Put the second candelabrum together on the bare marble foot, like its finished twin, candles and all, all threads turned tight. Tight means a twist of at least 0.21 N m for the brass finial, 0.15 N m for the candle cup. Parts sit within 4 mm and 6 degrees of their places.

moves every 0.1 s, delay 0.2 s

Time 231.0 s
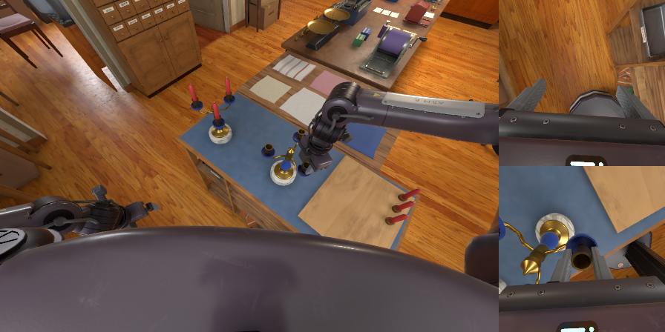C562 R550644328500600500523500403029e607549289 L404657288484595526586500551110e370536236

R501499499500552500500
R501499499500480500500
hold
hold
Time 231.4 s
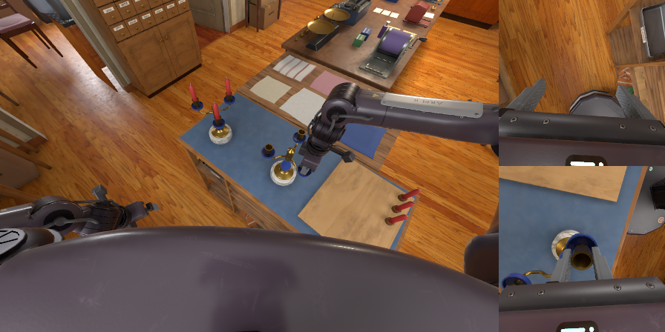C562 R550644328500600500445500416031e607550289 L404657288484595526586500551110e370537236

hold
hold
R501500499500515500500
R501500499500531500500
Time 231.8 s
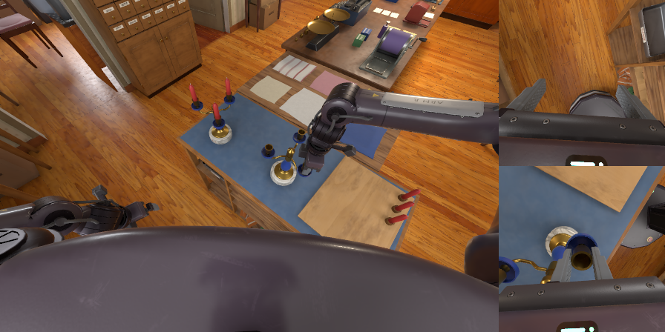C562 R550644328500600500479500402029e607548290 L404657288484595526586500551110e370537236

R501499499501538500500e500500501
R501499499501539500500
R501499499500538500500e500502500
R501500498500535500500
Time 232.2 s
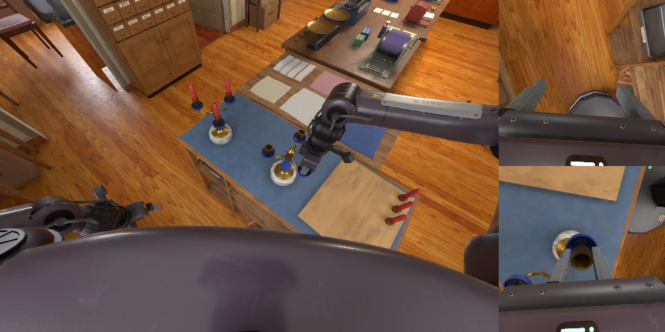C562 R550644328500600500445500416030e607549289 L404657288484595526586501551110e370537236

R501500499500522500500
R501500499500509501500
hold
hold
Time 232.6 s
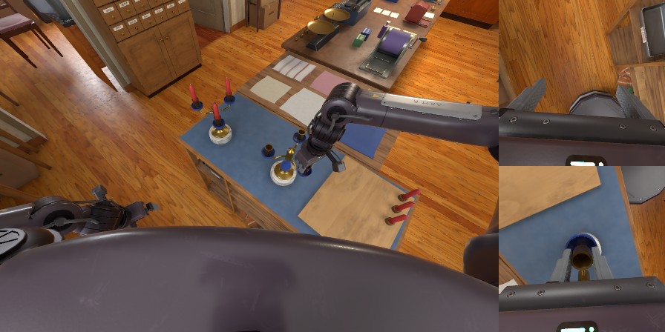C562 R550644328501600500413501450030e607551289 L404657288484595526586500551110e370537236

R501499499500500500511
hold
hold
hold
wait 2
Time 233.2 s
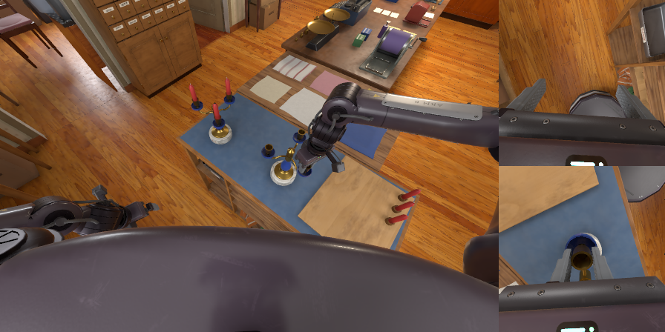C562 R550644328500600500412500452034e607551289 L404657288484595526586500551110e370537236

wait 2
R501490499e499489501 Le500501502
R501480498e500479500
R505476496501498500500e502476496
R511477493501496499500e507476491
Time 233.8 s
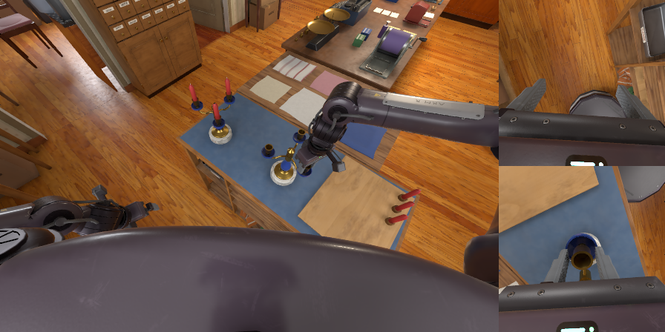C562 R550642328500600500412500452041e607548289 L404657288484595526586501551110e370536236

R523485488502491499500e513481483
R535495483503486498500e522490473
R544506477504482497500e529501463
R550513474504480496500
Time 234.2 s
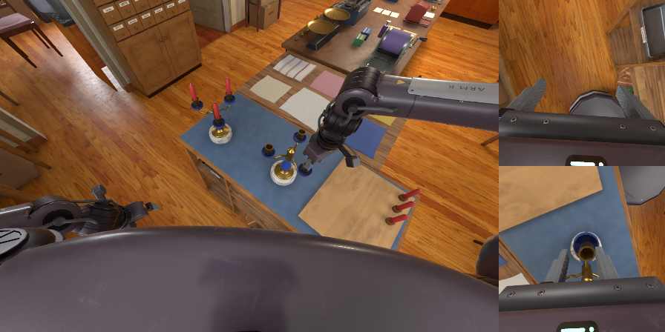C562 R556633325501600502416502445041e611538284 L405657288484595526586500551110e370536236

R553518473503479494500
R553520473503478493500
R552522473502477492500
R552522472501476491500e514520443
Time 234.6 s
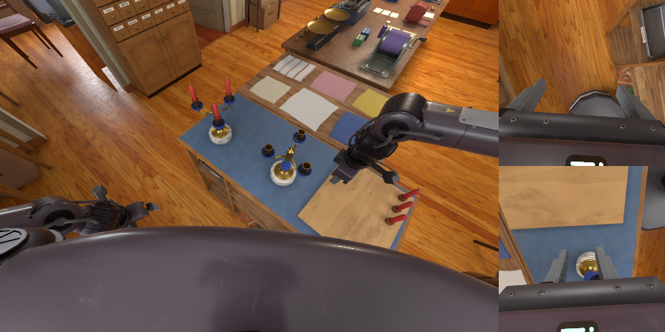C562 R576639315506599509436510424041e624541265 L404657288484595526586500551110e369536236

R553521470500475489500e509519442
R553517470499474488500
R553512471497473488500
R552508473496473488500
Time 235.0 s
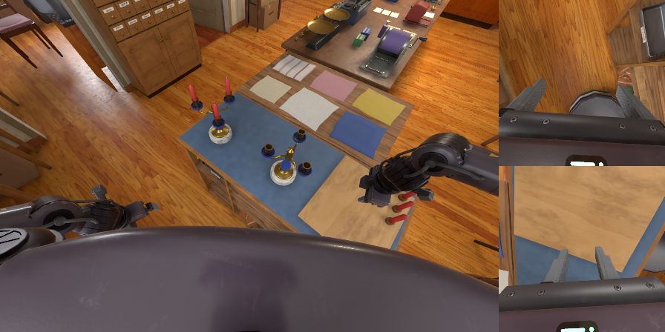C562 R596647305513598514464518408041e630549240 L404657288484595526586500551110e370536236

R552507476496473487500
R550509479496473487500
R543511485495474489500
R534513491495475490500
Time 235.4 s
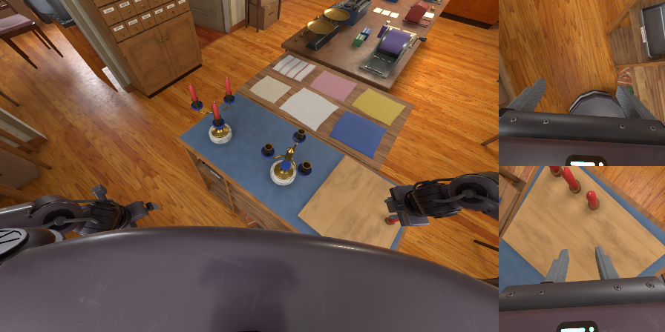C561 R619652293524596517506516401041e628552217 L404656288484595526586500551110e369536237

R524514496495479492500
R517515499496484494500
R510515502498491497500
R505513502
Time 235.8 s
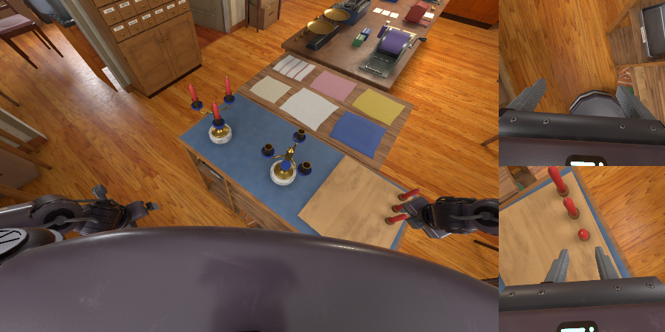C561 R638659288533592521547503412041e627551211 L404656289484595526586501551110e369536237

R502506501
R500501500
hold
hold
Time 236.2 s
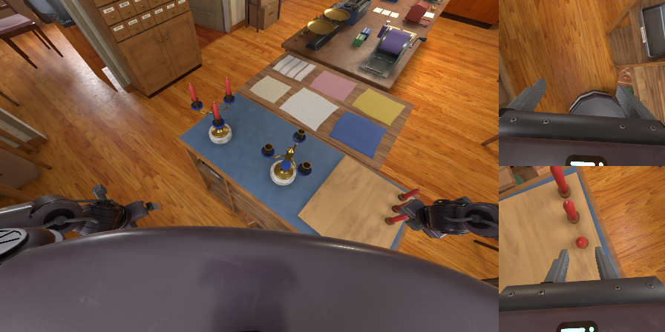C561 R641664288533592522554500416041e628551215 L404656288484595526586501551110e369536236

hold
hold
R499499499
R498499499
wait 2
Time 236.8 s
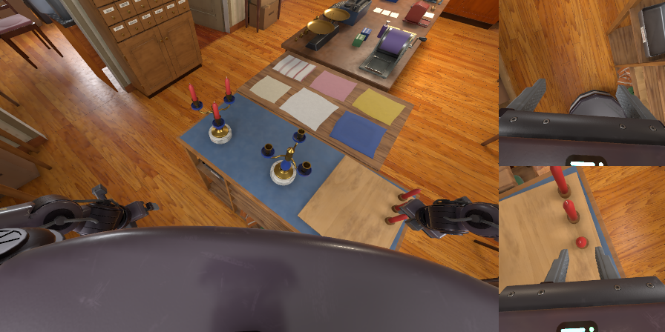C561 R641664288533592522554500416041e628551216 L404656288484595526586501551110e369536237

hold
R503509502e504498514
R507519504e506498526
R508522505500500499500e505501527
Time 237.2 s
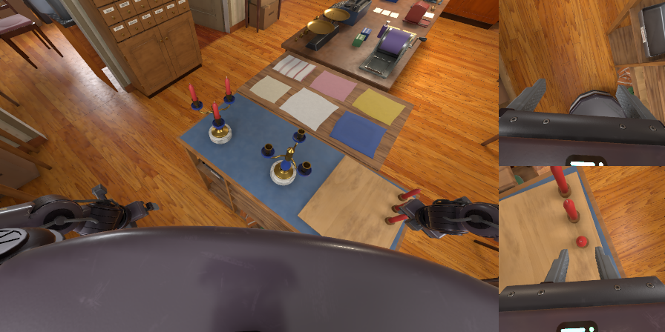C561 R641664289533592522554501416041e628551216 L404656288484595526586501551110e369536237

R508521505
R506518504
R505514502500499500476
R503508500
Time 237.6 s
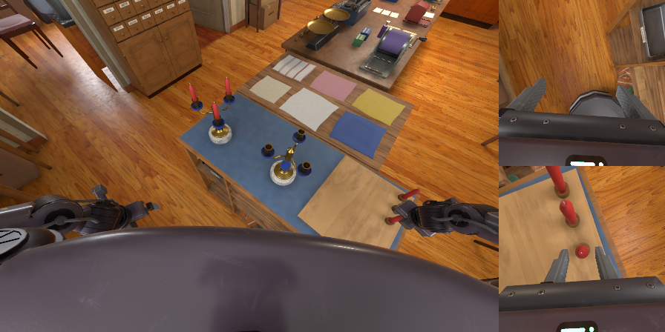C562 R645675291534592521554500416041e630551227 L404657288484595526586501551110e369536236

R501503500
hold
hold
hold
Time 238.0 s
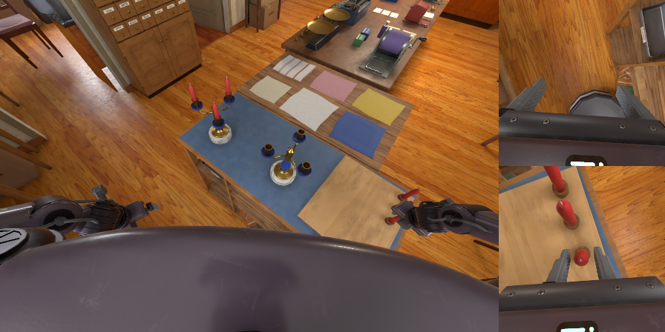C561 R646678292534592522554500416030e630552231 L404657288484595526586501551110e369536237

hold
hold
R499499499500500500496
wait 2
R500489499
R498478500
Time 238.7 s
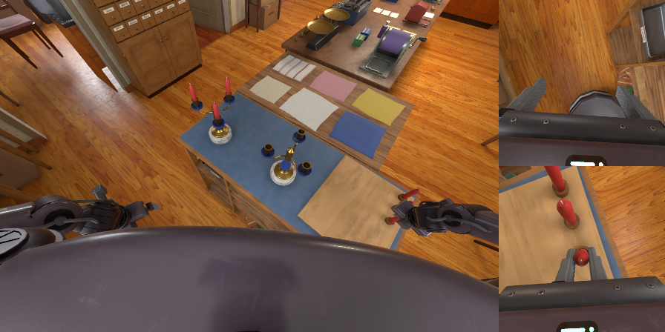C561 R646678292534592521554500416020e630553232 L404657288484595526586501551110e369536237

R491469506500499500500
R481465514500496501500
R468467524500493501500
R457471532499491501500
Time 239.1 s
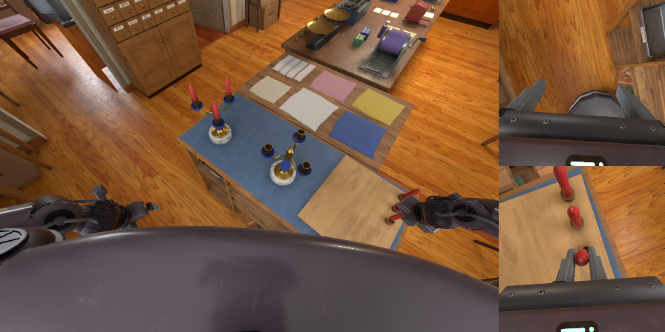C561 R643668294533592522556500417019e630551225 L404657288484595526586501551110e369536237

R451474538499488502500
R449478538499487502500
R447480536500485502500
R446479535500483502500
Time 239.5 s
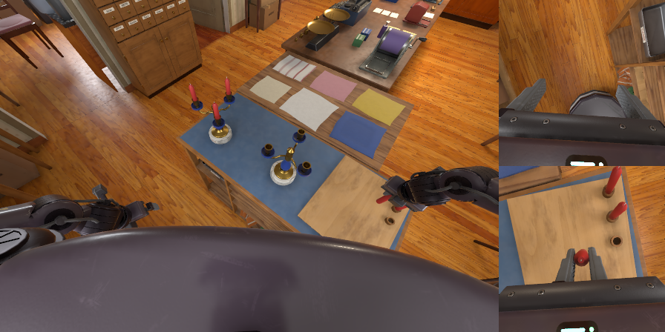C561 R624655309527593526568501427019e630551229 L404657288484595526586501551110e369537237

R447477533501482502500
R447474532501481502500
R448470531502481501500
R450466530503482500500e492493535
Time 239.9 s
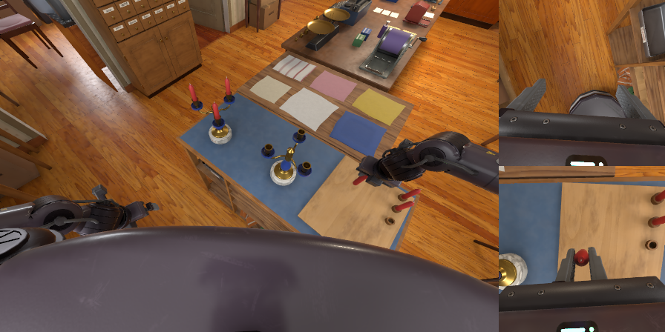C562 R601646324517593532585503447019e630552244 L404657288484595526586501551110e369536236

R450465528503483500500
R451463526503484500500
R449464523503484500500
R447465521503484499500
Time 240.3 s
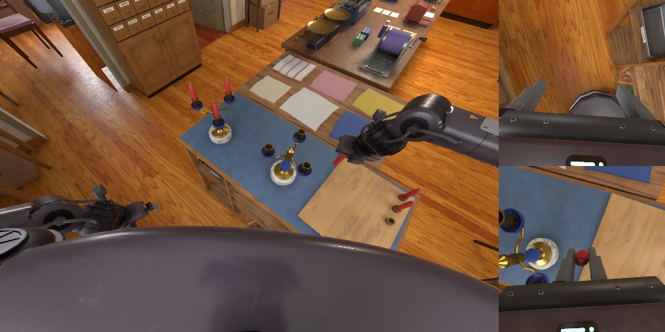C562 R581633336508592538595505469019e627549259 L404656288484595526586501551110e370536236

R445469519502484499500e477485539
R443473516501483499500
R440478511501483499500
R437484506500482499500
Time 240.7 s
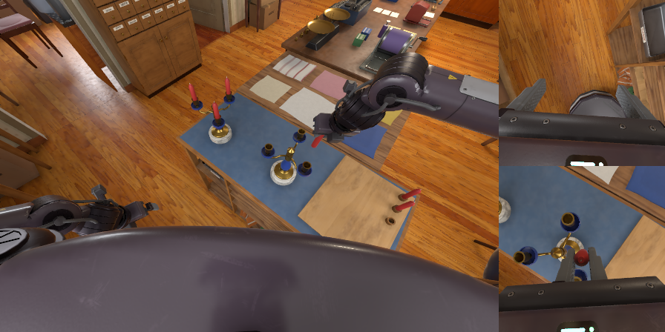C562 R558618346499590543600504494019e619544275 L404656288484595526586501551110e370536236

R438493502499483498500
R443501500499485498500
R457512497499488499500e471501522
R473519497499492499500
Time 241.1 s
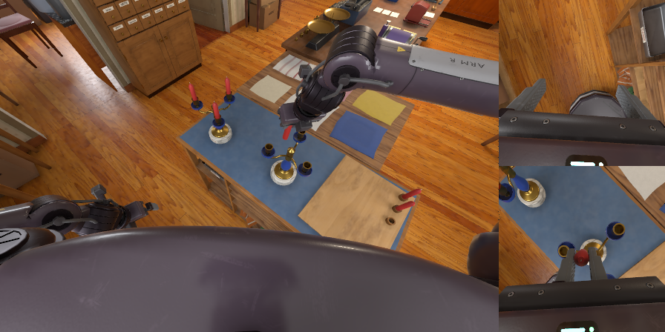C562 R527611349490591540597501523019e604540291 L404656288484595526586500551110e370536236

R488519498
R498516498
R502508499
R502502498
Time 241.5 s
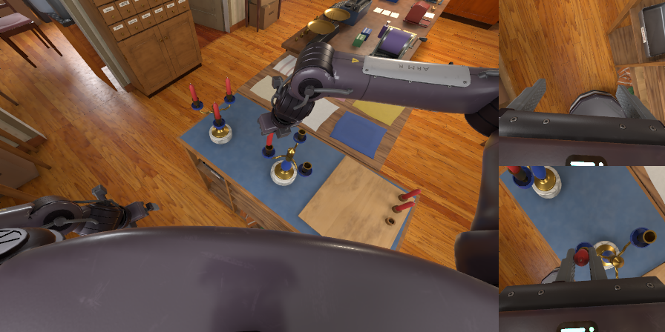C562 R517619349487592538595500532019e594542298 L405657288484595526586500551110e370536236

hold
hold
hold
hold
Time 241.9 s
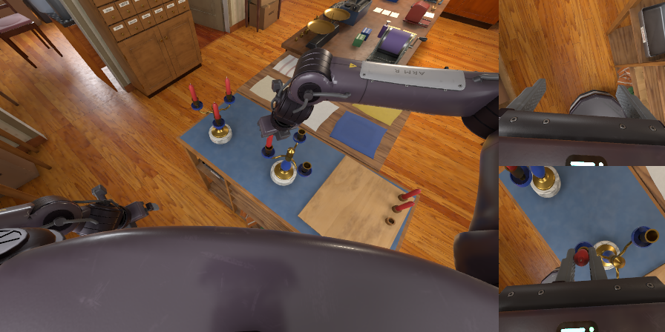C562 R517621349487592538595500532019e594543299 L404657288484595526586500551110e370536236

R502499499
R503499499
hold
hold
hold
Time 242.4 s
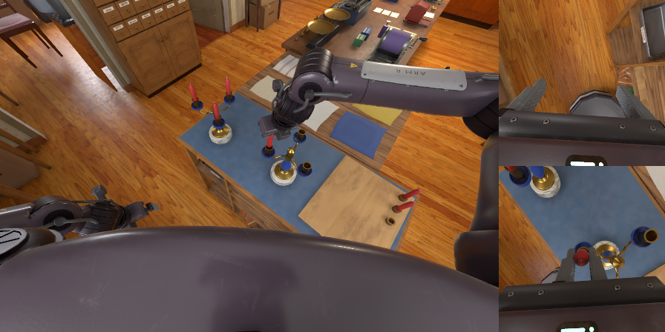C562 R517621349487592538595500532019e594543298 L405657288484595526586500551110e370536236

R501501499
R501503499
R502504498
R502504498
R501505499
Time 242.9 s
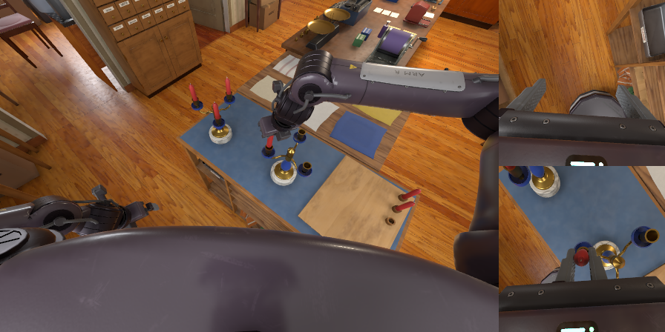C562 R517622349487592538595500532019e595544298 L405657288484595526586500551110e370536236

R501505499
R501505499
R501505498
R501505498
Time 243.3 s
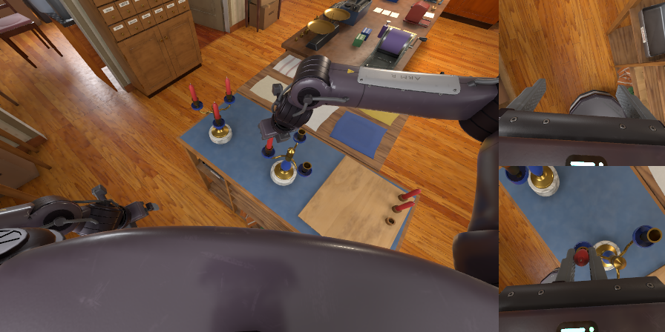C562 R517624349487592538595500532019e594545298 L405657288484595526586500551110e370536236

R501504499
R501504499
R501504499
R501505499501500500500
